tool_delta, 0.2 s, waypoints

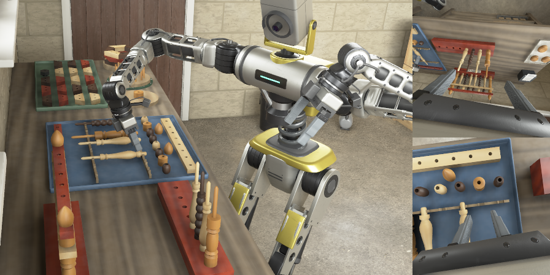R -188 827 1664, 34 94 6, 36 -8 -93, 42. L 247 522 1182, -53 85 -6, 11 0 -99, 110. Base. Camera 918, 3 43 90, 100 -6 0

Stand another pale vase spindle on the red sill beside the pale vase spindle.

R490456501504516510500 L500500500 B500500500
